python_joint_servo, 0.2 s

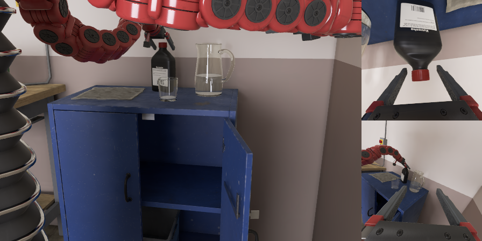R joints 79 26 -29 1 75 -29 77, 683 -195 1189, 37 93 -7, 92 -36 18, 80. L joints 46 15 -25 20 -39 -25 -5, 754 469 1103, 71 42 -57, -52 86 0, 80. Torso joints 754. Camera -174 -748 1187, 62 73 -27, 76 -65 -1
right.servo_j([1.382, 0.451, -0.513, 0.019, 1.316, -0.514, 1.346])
right.gripper.move(0.080)
left.servo_j([0.807, 0.262, -0.445, 0.354, -0.689, -0.430, -0.086])
left.gripper.move(0.080)
torso.move(0.754)

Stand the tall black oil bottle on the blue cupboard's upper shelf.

left.servo_j([0.808, 0.264, -0.444, 0.353, -0.688, -0.430, -0.083])
left.gripper.move(0.040)
